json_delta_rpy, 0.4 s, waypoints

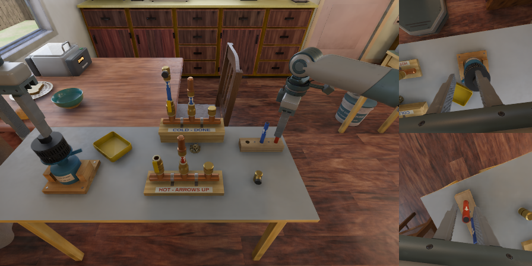R 677 -300 95, 0 0 -100, -86 51 0, 35. L 497 409 258, 0 0 -100, 0 100 0, 45. Base. Head 0 43. Camera 138 0 588, 73 0 -69, 0 -100 0

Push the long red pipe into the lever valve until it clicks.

{"right": {"position": {"x": 0.0, "y": 0.4, "z": -0.9}, "rotation": {"roll": 0.0, "pitch": -0.1, "yaw": 0.0}, "grip": 0.00}, "left": {"position": {"x": -0.1, "y": 0.1, "z": 0.0}}}
